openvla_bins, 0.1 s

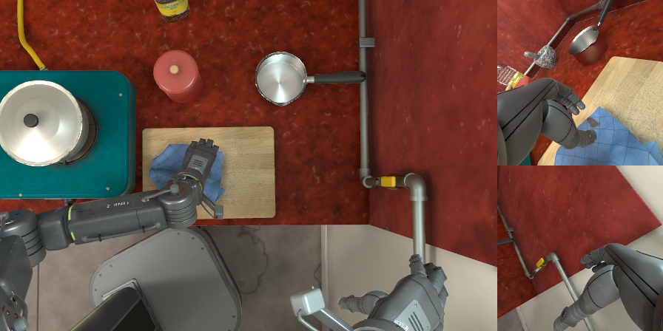R 158 139 500, -1 4 100, 88 -47 3, 81, tips 13 -10 103, 18 89 104, 3 90 105, -11 90 102, -24 88 86. L -92 -8 986, -1 2 100, -32 95 -2, 34, tips 13 -16 104, 17 -63 105, 3 -63 105, -11 -63 102, -24 -65 92. Camera 1700, 1 -4 -100

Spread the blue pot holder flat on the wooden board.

128 128 128 128 128 128 255 128 128 128 128 128 128 128 128 128 128 128 128 128 128 128 128 129 130 129 128 127 108 128 128 128 128 128 128 128 128 128 128 128 128 128 128 128
